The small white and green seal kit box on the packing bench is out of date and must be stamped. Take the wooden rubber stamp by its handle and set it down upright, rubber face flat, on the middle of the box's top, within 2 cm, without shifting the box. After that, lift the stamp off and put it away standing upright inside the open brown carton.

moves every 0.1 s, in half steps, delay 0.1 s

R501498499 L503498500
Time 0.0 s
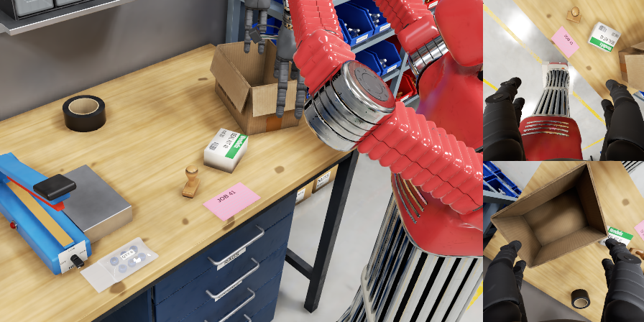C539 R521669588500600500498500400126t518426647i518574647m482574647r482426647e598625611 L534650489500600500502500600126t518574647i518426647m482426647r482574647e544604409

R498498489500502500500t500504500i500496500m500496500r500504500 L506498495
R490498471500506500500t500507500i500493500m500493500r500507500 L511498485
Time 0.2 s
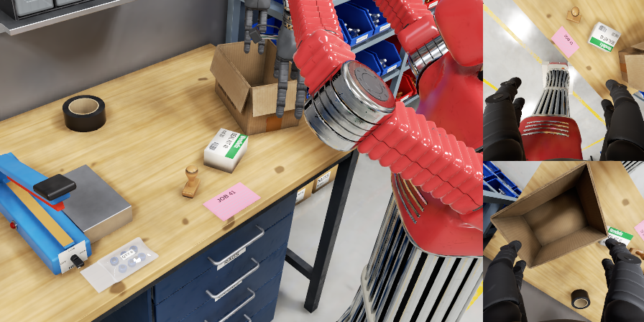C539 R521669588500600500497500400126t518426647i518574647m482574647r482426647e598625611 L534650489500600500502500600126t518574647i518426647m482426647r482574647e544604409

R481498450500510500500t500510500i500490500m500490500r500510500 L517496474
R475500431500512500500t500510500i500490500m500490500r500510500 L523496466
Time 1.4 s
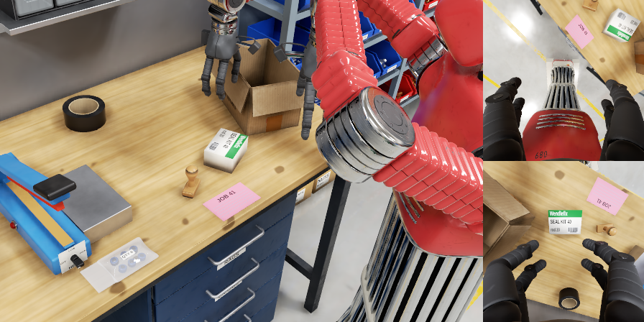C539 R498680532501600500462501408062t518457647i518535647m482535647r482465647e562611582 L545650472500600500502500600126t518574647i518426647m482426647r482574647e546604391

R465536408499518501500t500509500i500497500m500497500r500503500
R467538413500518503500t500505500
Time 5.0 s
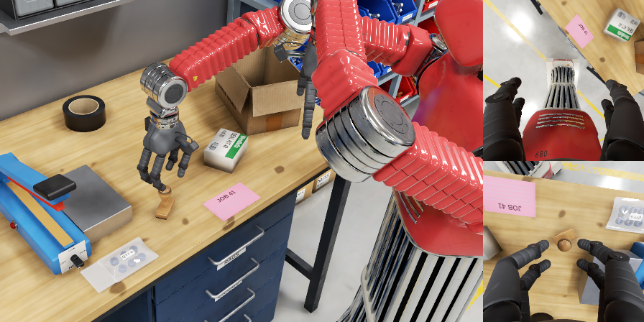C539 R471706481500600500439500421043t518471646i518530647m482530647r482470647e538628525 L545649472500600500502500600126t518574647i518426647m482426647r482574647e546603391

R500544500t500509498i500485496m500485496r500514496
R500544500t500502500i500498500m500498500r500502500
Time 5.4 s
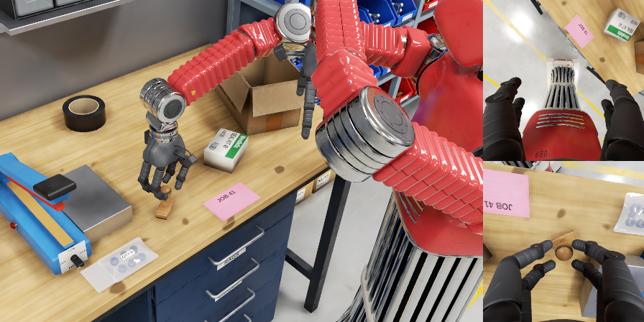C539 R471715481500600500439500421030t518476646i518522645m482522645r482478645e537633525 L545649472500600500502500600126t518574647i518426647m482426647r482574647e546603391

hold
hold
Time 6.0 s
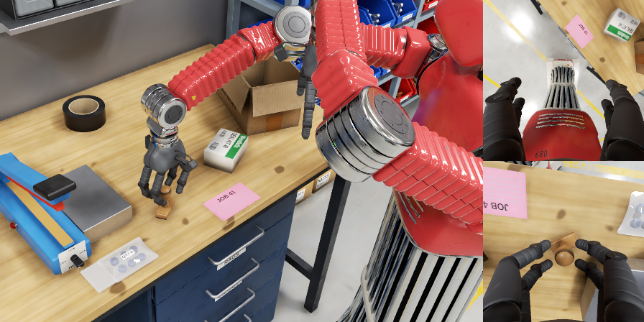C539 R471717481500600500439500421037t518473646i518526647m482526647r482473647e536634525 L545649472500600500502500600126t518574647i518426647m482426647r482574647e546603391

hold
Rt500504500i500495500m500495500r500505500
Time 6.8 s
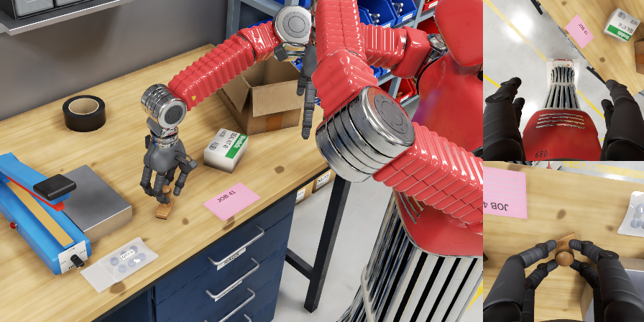C539 R471717481500600500439500421016t518483646i518515647m482515647r482484647e536634525 L545649472500600500502500600126t518574647i518426647m482426647r482574647e546603391

Rt500504500i500495500m500495500r500505500
Rt500504500r500504500
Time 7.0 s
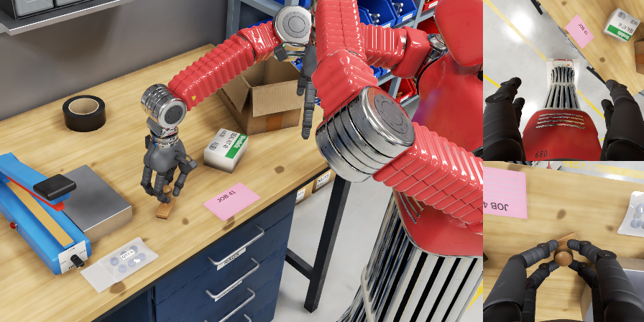C539 R471717481500600500439500421011t518486646i518513647m482513647r482487647e536634525 L545649472500600500502500600126t518574647i518426647m482426647r482574647e546603391

Rt500504500i500499500r500501500
Rt500502499i500495498m500495498r500505498
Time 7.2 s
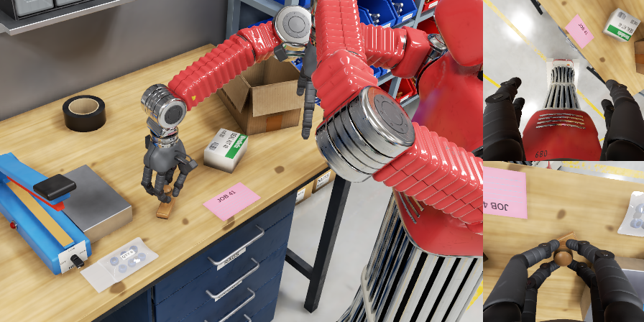C539 R471717481500600500439500421008t518487646i518512647m482511647r482488647e536635525 L545649472500600500502500600126t518574647i518426647m482426647r482574647e546603391

Rt500505497i500490495m500490495r500510495
Rt500507496i500486493m500486493r500514493
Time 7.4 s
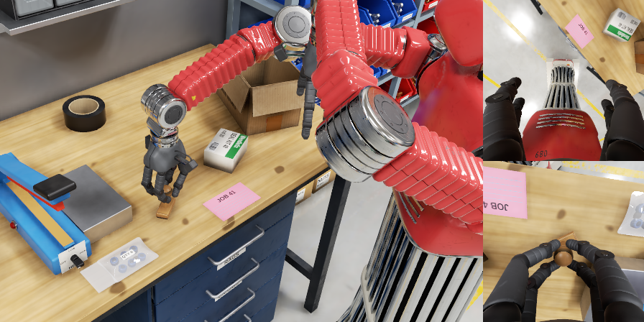C539 R471717481500600500439500421005t519488646i518510646m482509646r482490646e536635525 L545649472500600500502500600126t518574647i518426647m482426647r482574647e546603391

R501492501i500488495m500489495r500511495
R503476503t500506498m500491496r500510496
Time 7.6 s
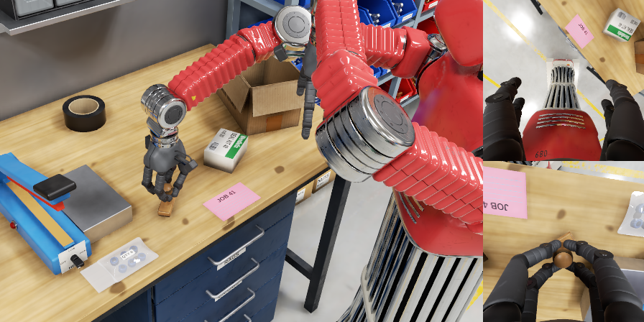C539 R471717481500600500439500421000t519491644i518506644m482506644r482493644e536635525 L545649472500600500502500600126t518574647i518426647m482426647r482574647e546603391

R508458509m500492497
R519442524
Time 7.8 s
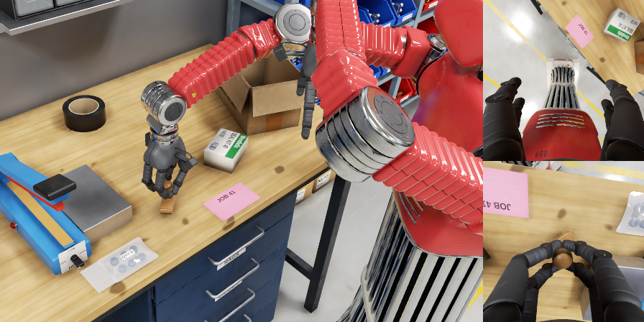C539 R471714481500600500439500421000t519491645i518505644m482506644r482493644e537633525 L545649472500600500502500600126t518574647i518426647m482426647r482574647e546603391

R531436543i500491496m500491496
R542436562t500505498m500491496
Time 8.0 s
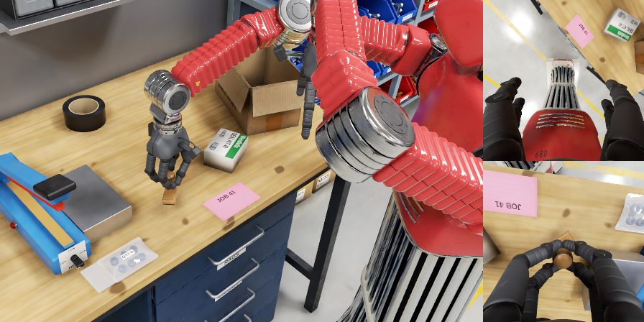C539 R473708484500600500439500421000t519491645i518506644m482506644r482493645e537629529 L545649472500600500502500600126t518574647i518426647m482426647r482574647e546603391

R552446575
R557458583
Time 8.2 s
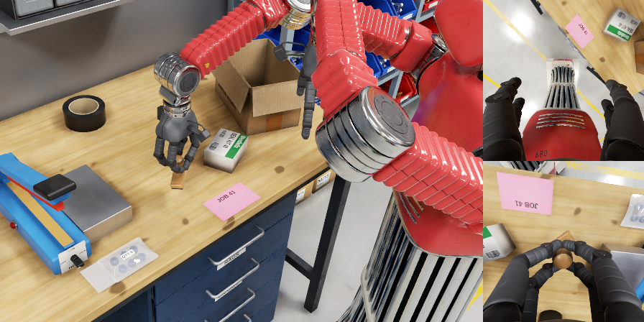C539 R478702492499600500439500421000t519491645i518505644m482506644r482493645e540621537 L545649472500600500502500600126t518574647i518426647m482426647r482574647e546603391

R559468589
R559476589e545458586
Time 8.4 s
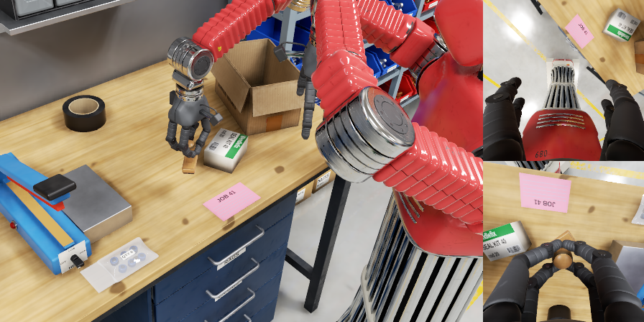C539 R484698501499600500439500421000t519492645i518505644m482505644r482493645e544614548 L545649472500600500502500600126t518574647i518426647m482426647r482574647e546603391

R559482589
R562490589
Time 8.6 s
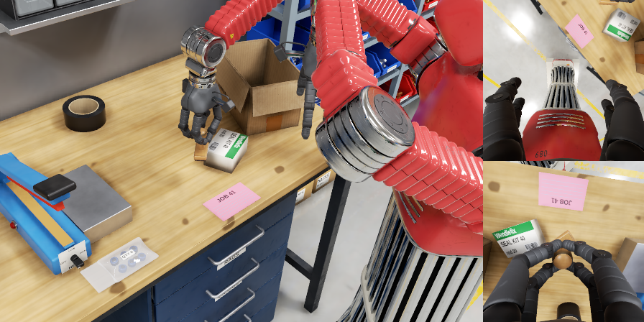C539 R491696511499600500439500421000t519492645i518505644m482505644r482493645e549610558 L545649472500600500502500600126t518574647i518426647m482426647r482574647e546603391

R560498586
R553506579
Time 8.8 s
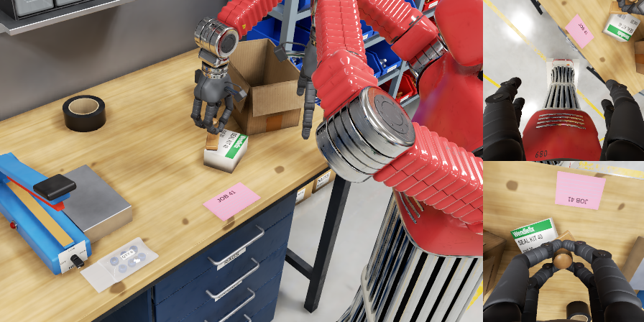C539 R497695520499600500439499421000t519492645i518505644m482505644r482493645e555607567 L545649472500600500502500600126t518574647i518426647m482426647r482574647e546603391

R544512566
R531516543
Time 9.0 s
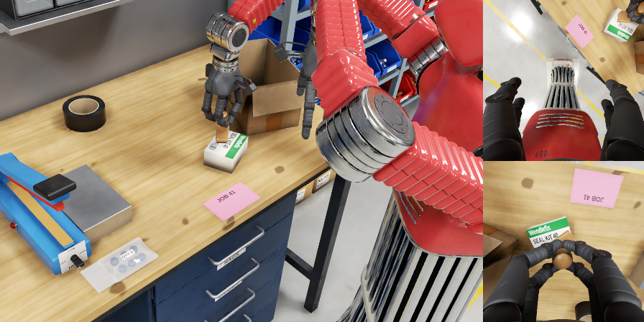C539 R503697528500600500439499421000t519492645i518505644m482505644r482493645e561606575 L545649472500600500502500600126t518574647i518426647m482426647r482574647e546603391

R519518526
R509512513
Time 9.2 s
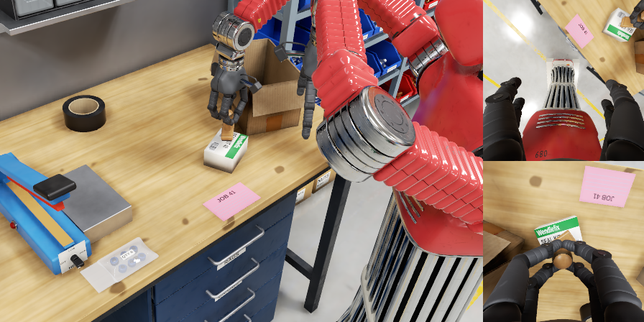C539 R505699532500600500439500421000t519492645i518505644m482505644r482493645e564607580 L545649472500600500502500600126t518574647i518426647m482426647r482574647e546603391

hold
hold
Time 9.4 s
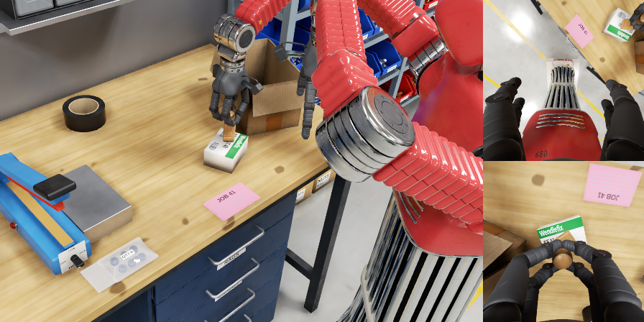C539 R506700533500600500439500421000t519492645i518505644m482505644r482493645e564608581 L545649472500600500502500600126t518574647i518426647m482426647r482574647e546603391

hold
R504510502e497498494
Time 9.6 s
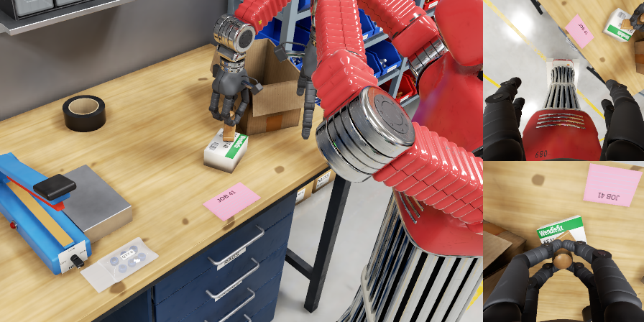C539 R506700533500600500439500421000t519492645i518505644m482505644r482493645e564608581 L545649472500600500502500600126t518574647i518426647m482426647r482574647e546603391

R504522502e495498491
R503522500e495502494
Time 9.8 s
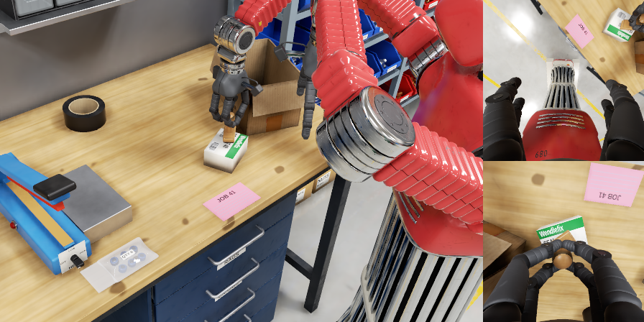C539 R506702534500600500439500421000t519492645i518505644m482505644r482493645e564608581 L545649472500600500502500600126t518574647i518426647m482426647r482574647e546603391

R503514500e494504497
R503510503e497500497
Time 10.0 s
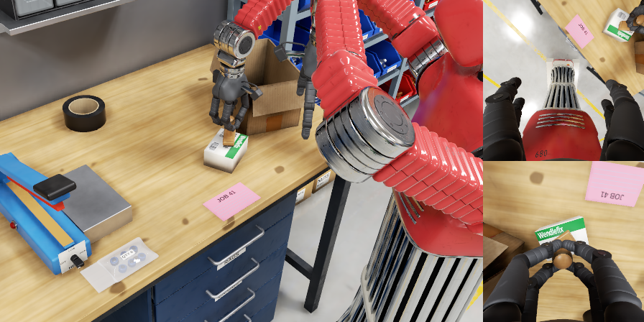C539 R506704533500600500439500421000t519492645i518505644m482505644r482493645e563608580 L545649472500600500502500600126t518574647i518426647m482426647r482574647e546604391

R501504501
R501500499
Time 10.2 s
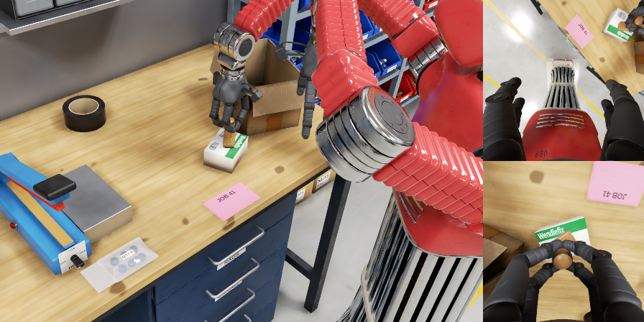C539 R506706534500600500439500421000t519492645i518505644m482505644r482493645e563608580 L545649472500600500502500600126t518574647i518426647m482426647r482574647e546603391

hold
hold
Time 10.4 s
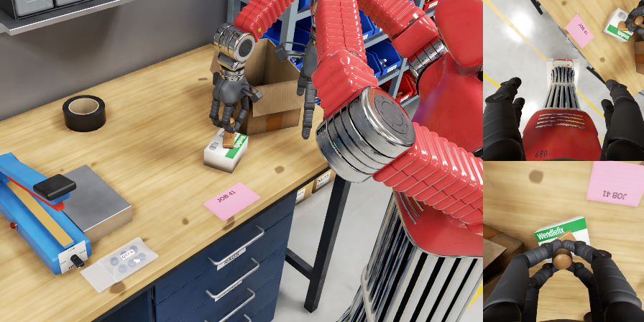C539 R506706534500600500439500421000t519492645i518505644m482505644r482493645e563608579 L545649472500600500502500600126t518574647i518426647m482426647r482574647e546603391

hold
Rt499503498i500494497m500493497r500508497
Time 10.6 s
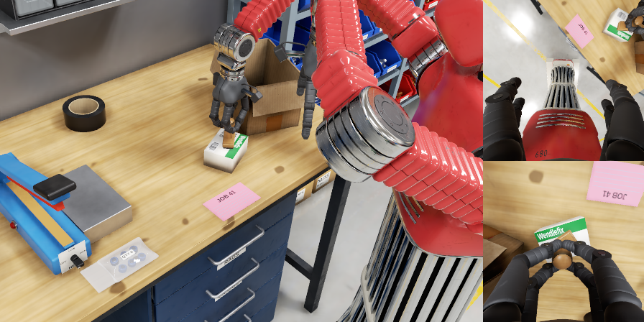C539 R506706534500600500439500421000t519492645i518505644m482505644r482493645e563608579 L545649472500600500502500600126t518574647i518426647m482426647r482574647e546604391

Rt499497500i500502500m500502500r500499500
Rt499490502i500512502m500512502r500490502
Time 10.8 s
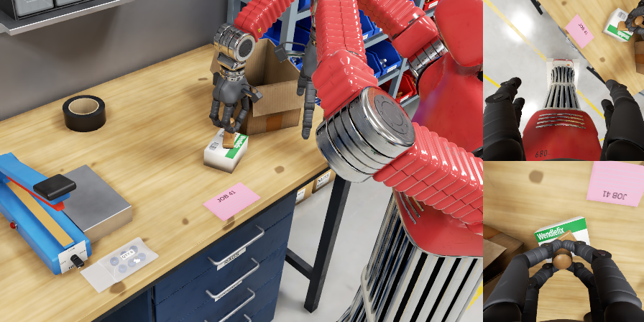C539 R506706534500600500439500421000t519491645i518505644m482505644r482493645e563608579 L545649472500600500502500600126t518574647i518426647m482426647r482574647e546604391

Rt500489502i500515503m500515502r500487502
Rt500490502i500516503r500486502
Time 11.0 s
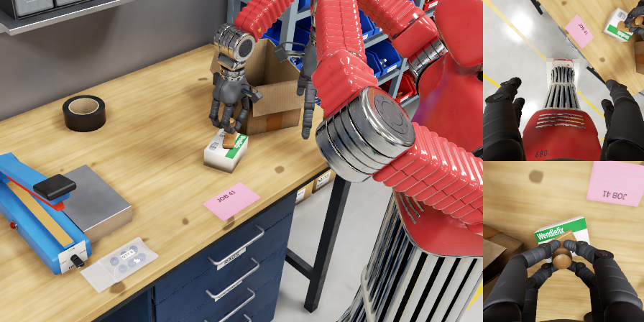C539 R506706534500600500439500421009t518486646i518510645m482511645r482489646e563608579 L545649472500600500502500600126t518574647i518426647m482426647r482574647e546604391

Rt500496501i500508501r500493501
Rt500499500i500503500
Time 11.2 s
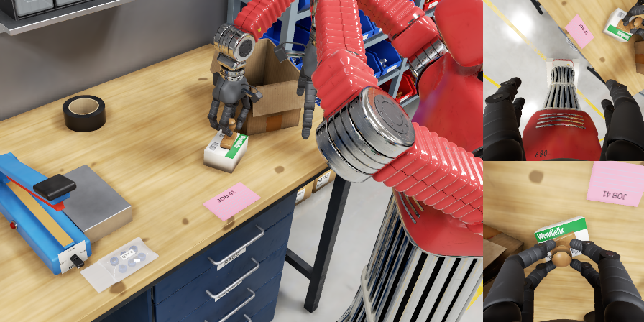C539 R506706534500600500439500421025t519479647i518521647m482520646r482479647e563608579 L545649472500600500502500600126t518574647i518426647m482426647r482574647e546604391

hold
hold
R501492499
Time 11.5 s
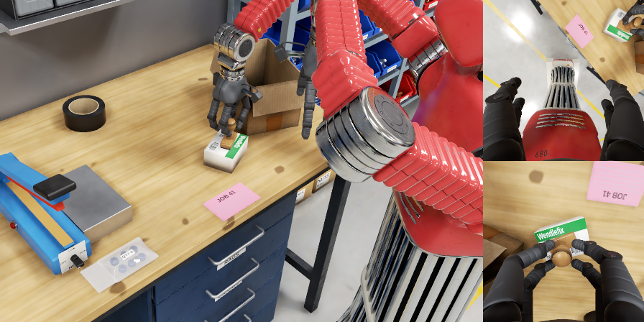C539 R506706534500600500439500421025t519480647i518521647m482520647r482479647e563608579 L545649472500600500502500600126t518574647i518426647m482426647r482574647e546604391

R501490499
hold
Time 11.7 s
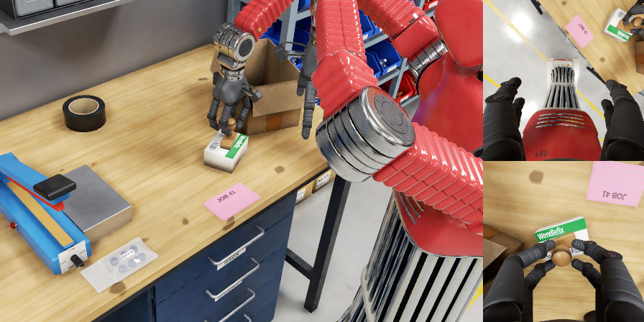C539 R506705534500600500439500421025t519480647i518521647m482521647r482479647e563608579 L545649472500600500502500600126t518574647i518426647m482426647r482574647e546604391

R501496501
hold
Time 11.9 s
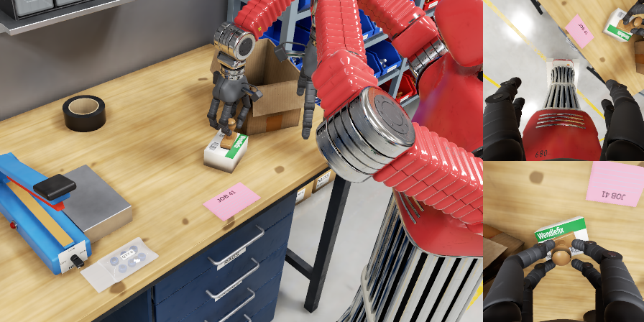C539 R506705534500600500439500421025t519480646i518521647m482521647r482479647e563607579 L545649472500600500502500600126t518574647i518426647m482426647r482574647e546604391

hold
Rt500503500i500496500m500497500r500505500
Rt500505500i500495500m500495500r500506500
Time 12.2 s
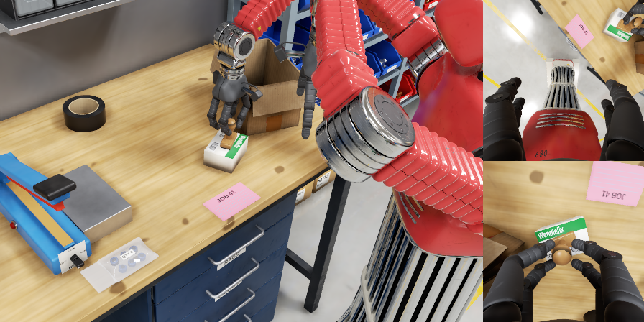C539 R506705534500600500439500421025t519480646i518521647m482521647r482479647e563608579 L545649472500600500502500600126t518574647i518426647m482426647r482574647e546604391

Ri500495500r500506499
Rt500505500i500495500m500495500r500506499
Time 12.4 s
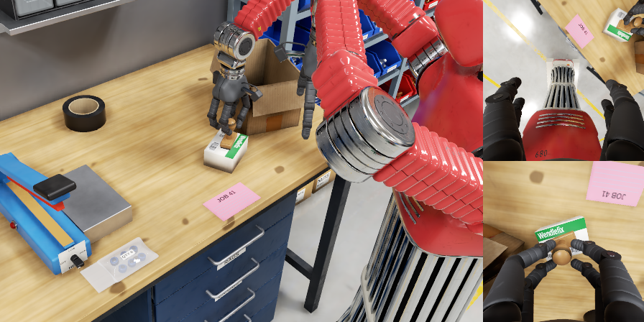C539 R506705534500600500439500421018t519483647i518517647m482518647r482483647e563608579 L545649472500600500502500600126t518574647i518426647m482426647r482574647e546604391

Rt500505500i500495500m500495500r500506500
Rt500505500i500495500m500495500r500505500
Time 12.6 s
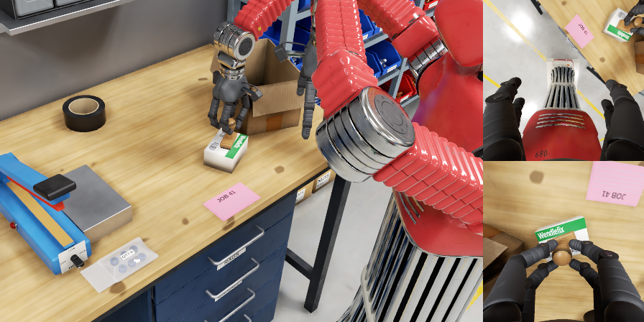C539 R506705534500600500439500421015t519485647i518516647m482516647r482485647e563608579 L545649472500600500502500600126t518574647i518426647m482426647r482574647e546604391

Rt500501500i500498500m500498500r500501500
Rt500505498i500493497m500493497r500506497
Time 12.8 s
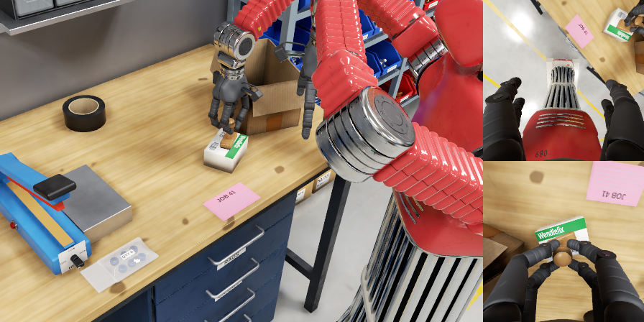C539 R506705534500600500439500421009t519488647i518513647m482513647r482489647e563608579 L545649472500600500502500600126t518574647i518426647m482426647r482574647e546604391

Rt500508497i500488495m500488495r500511495
Rt500505498i500492497m500493497r500507497
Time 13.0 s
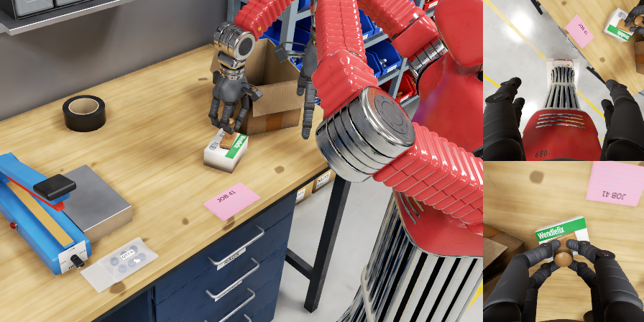C539 R506705534500600500439500421007t519489646i518512647m482511646r482489646e563608579 L545649472500600500502500600126t518574647i518426647m482426647r482574647e546604391

R501486499t500504499i500494498m500495498r500506498
R503468500i500494498m500495498r500506498
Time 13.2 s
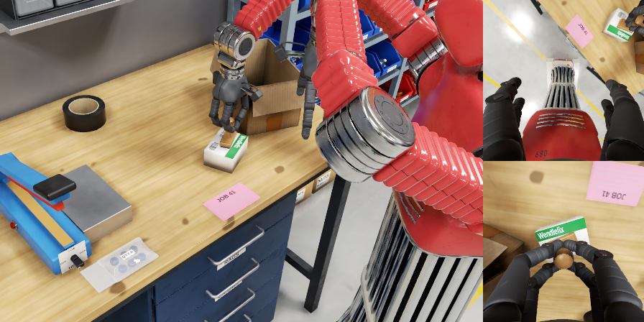C539 R506705534500600500439500421000t519492645i518507645m482507645r482493645e563607579 L545649472500600500502500600126t518574647i518426647m482426647r482574647e546604391

R503444503t500504499m500494498e517498519
R505426509e526494525
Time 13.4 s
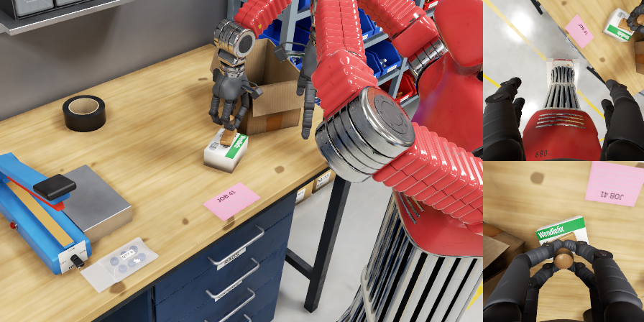C539 R506701534500600500439500421000t519492646i518507645m482507645r482493645e565607581 L545649472500600500502500600126t518574647i518426647m482426647r482574647e546603391

R508416517
R512406525i500496499m500496499r500505499
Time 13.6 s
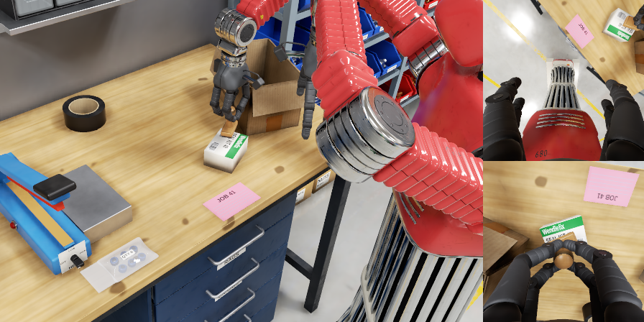C539 R506694535500600500439500421000t519493646i518507645m482507645r482494645e567606583 L545649472500600500502500600126t518574647i518426647m482426647r482574647e546603391

R517404539t499502499i500497499m500497499r500503499e544490533
R521412553t499501500i500498500m500498500e546506545
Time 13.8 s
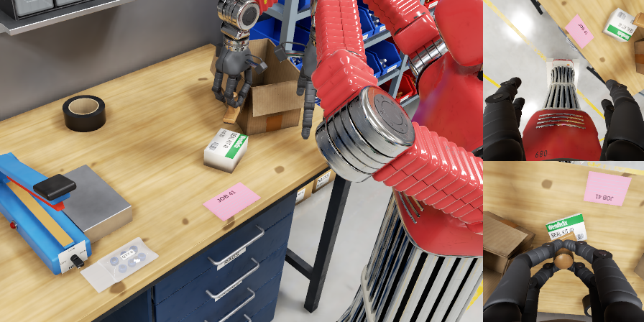C539 R508682538500600500439500421000t519493646i518507645m482507645r482494645e574603587 L545649472500600500502500600126t518574647i518426647m482426647r482574647e546603391

R525428569m500499500r500501500e549512548
R527440581t499500500i500499500e551526553
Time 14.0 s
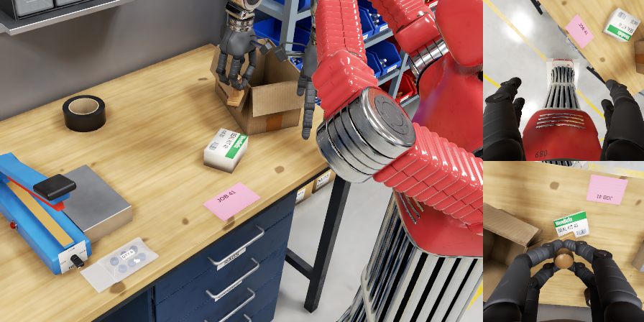C539 R510673545500600500439500421000t518492646i518507646m482508646r482494645e579604592 L545649472500600500502500600126t518574647i518426647m482426647r482574647e546603391

R533456587i500500499m500500499r500499500e550538555
R534472594i500501500m500501500e550548555
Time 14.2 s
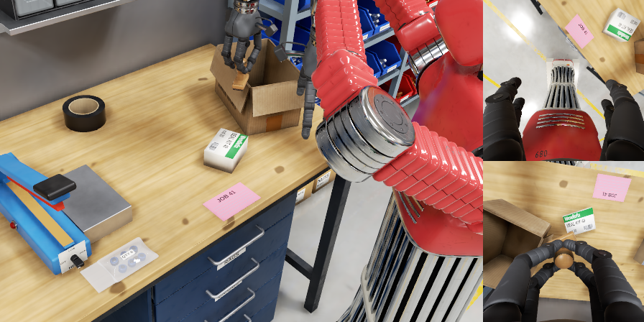C539 R513668554500600500439499421000t518492646i518507646m482508646r482493646e585609599 L545649472500600500502500600126t518574647i518426647m482426647r482574647e546604391

R534488596t500499500r500499500e551550551
R535500598e554548545
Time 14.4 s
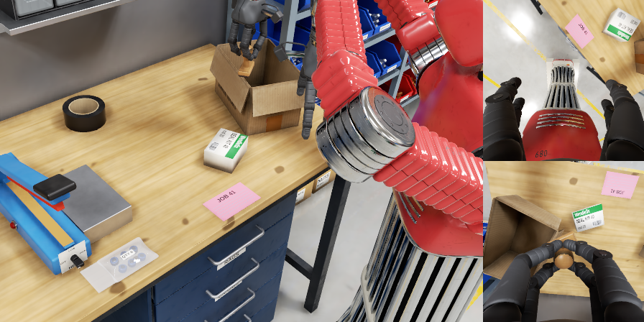C539 R516665561500600500439499421000t518492646i518508645m482508645r482493646e588611602 L545649472500600500502500600126t518574647i518426647m482426647r482574647e546603391

R536510597e555546539
R536518597t500501500m500499500e551556538
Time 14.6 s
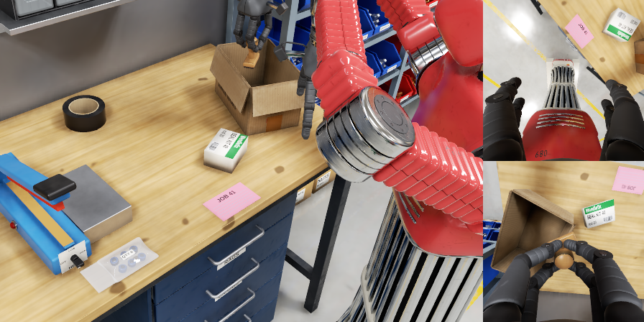C539 R520666572500600499439499421001t518491646i518508646m482509646r482492646e594617607 L545649472500600500502500600126t518574647i518426647m482426647r482574647e546604391

R531526588i500498500m500498500r500502500e542560532
R525528572t500502499i500498499r500502499
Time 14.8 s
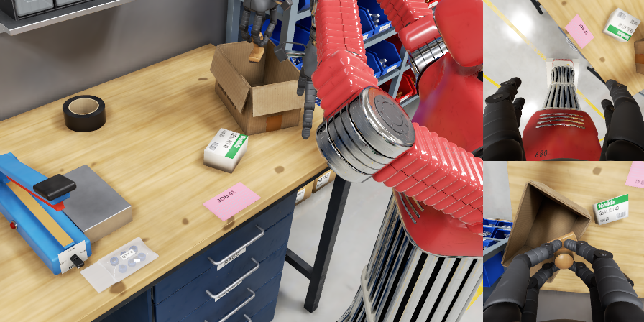C539 R524668585500600499439499421001t518491646i518508646m482509646r482492646e602626612 L545649472500600500502500600126t518574647i518426647m482426647r482574647e546603391

R520528555
R515524535t500501500i500499500r500501500
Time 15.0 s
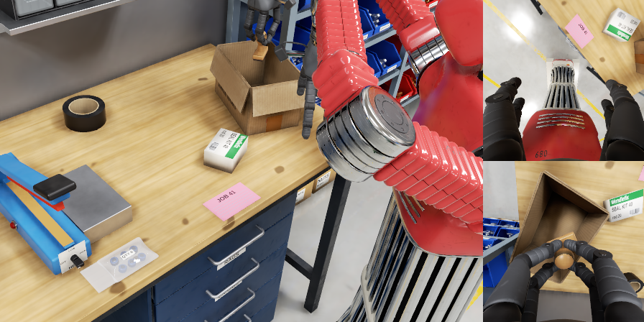C539 R526671591500600499439499421001t518491646i518508646m482508646r482492646e604629614 L545649472500600500502500600126t518574647i518426647m482426647r482574647e546604391

R509518519m500499500r500500501
Ri500500501
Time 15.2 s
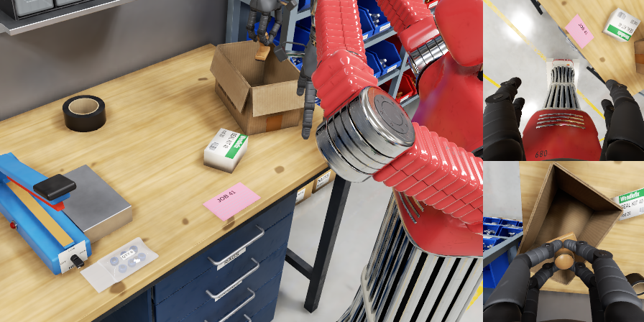C539 R528675595500600500439500421001t518491646i518508646m482508646r482492646e606632615 L545649472500600500502500600126t518574647i518426647m482426647r482574647e546603391

Rt500500499m500500499
Rr500500499
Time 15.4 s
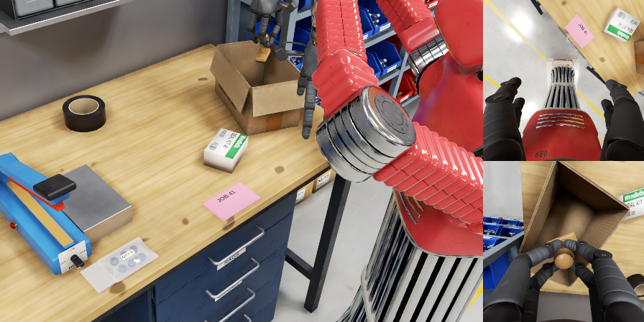C539 R528676596500600500439500421001t518491647i518508646m482508646r482492647e607633615 L545649472500600500502500600126t518574647i518426647m482426647r482574647e546603391

Rm500501500
R503510500t500500501i500501500r500499500
